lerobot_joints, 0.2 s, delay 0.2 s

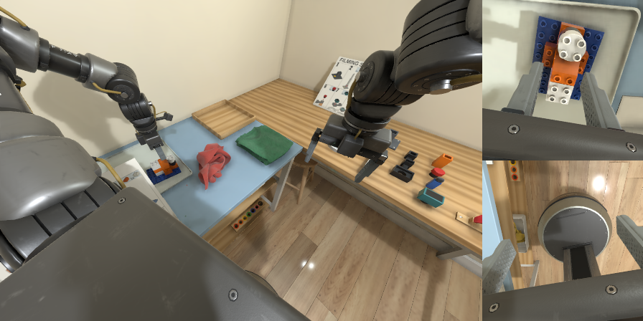R joints 144 -5 -132 104 -32 43 -159, 457 -12 263, 0 0 -100, 0 -100 0, 110. L joints -14 121 -18 118 -47 12 -81, 331 566 102, 0 0 -100, -39 -92 0, 42. Torso joints 636. Base. Camera 117 42 570, 57 36 -74, 54 -84 0
{"right_j1.pos": 144.1, "right_j2.pos": -5.3, "right_j3.pos": -131.7, "right_j4.pos": 103.8, "right_j5.pos": -31.8, "right_j6.pos": 42.7, "right_j7.pos": -158.7, "right_grip.pos": 100, "left_j1.pos": -13.8, "left_j2.pos": 120.9, "left_j3.pos": -18.3, "left_j4.pos": 118.5, "left_j5.pos": -46.8, "left_j6.pos": 11.8, "left_j7.pos": -81.2, "left_grip.pos": 38, "t1.pos": 635.7, "forward.pos": 0.0, "left.pos": 0.0, "turn_left.pos": 0.0}

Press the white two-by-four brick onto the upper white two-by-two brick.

{"right_j1.pos": 144.1, "right_j2.pos": -5.3, "right_j3.pos": -131.7, "right_j4.pos": 103.7, "right_j5.pos": -31.8, "right_j6.pos": 42.7, "right_j7.pos": -158.7, "right_grip.pos": 100, "left_j1.pos": 5.0, "left_j2.pos": 122.7, "left_j3.pos": -46.0, "left_j4.pos": 117.1, "left_j5.pos": -41.6, "left_j6.pos": 13.4, "left_j7.pos": -91.8, "left_grip.pos": 38, "t1.pos": 635.3, "forward.pos": 0.1, "left.pos": 0.0, "turn_left.pos": 0.0}
